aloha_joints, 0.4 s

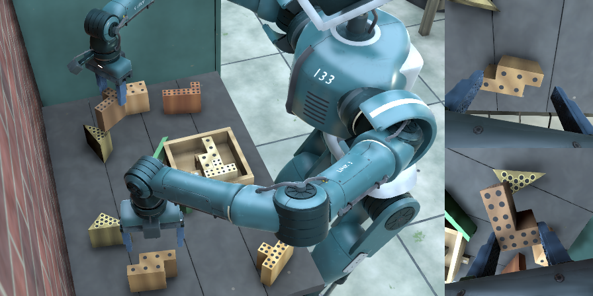R joints 100 47 -96 88 -84 91 6, 514 -259 160, 1 -1 -100, 58 -81 1, 50. L joints 107 32 -115 86 -74 76 -52, 519 167 117, 0 -1 -100, -98 20 0, 93. Torso joints 368. Base. Camera 613 875 1147, -22 -65 -73, -95 32 0
[1.862, 0.558, -2.000, 1.507, -1.297, 1.319, -0.909, 0.85, 1.742, 0.813, -1.680, 1.543, -1.467, 1.590, 0.104, 0.46, 0.368, 0.000, 0.000, 0.000]

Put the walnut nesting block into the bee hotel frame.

[1.861, 0.558, -2.000, 1.508, -1.298, 1.318, -0.908, 0.85, 1.751, 0.748, -1.648, 1.904, -1.436, 1.568, -0.108, 0.37, 0.368, 0.000, 0.000, 0.000]
